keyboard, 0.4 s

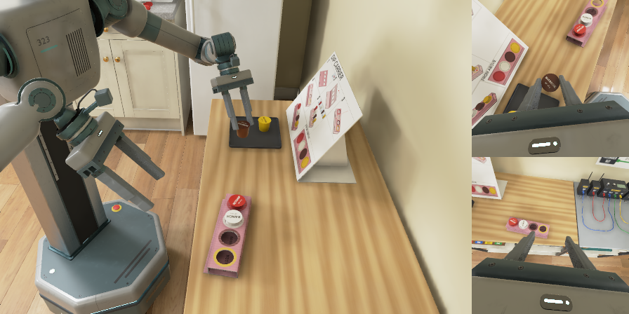R -161 540 544, 64 77 -6, -9 0 -100, 80. L 37 704 1016, 27 83 -48, -87 0 -49, 46. Base. Camera 834, 1 64 77, 100 -2 0

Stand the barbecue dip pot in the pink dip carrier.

L> a9 r1 s90 x3
